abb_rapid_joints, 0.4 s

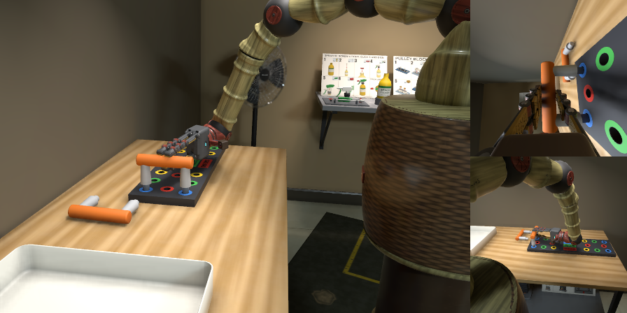R joints 21 78 15 61 80 90 -66, 706 35 109, 21 98 -8, 1 -8 -100, 31. Torso joints 364. Base. Camera 278 953 444, 24 -92 -31, -96 -27 3
MoveAbsJ [20.9,77.9,15.0,61.3,80.0,89.9,-66.4], vmax, fine, tool0;
g_MoveTo 30.7;
Set_torso [363.9];
Set_base [0.0,0.0,0.0];

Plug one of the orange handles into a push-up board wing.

MoveAbsJ [20.9,78.8,14.8,60.5,80.0,90.0,-66.3], vmax, fine, tool0;
g_MoveTo 0.2;
Set_base [0.0,0.1,0.0];
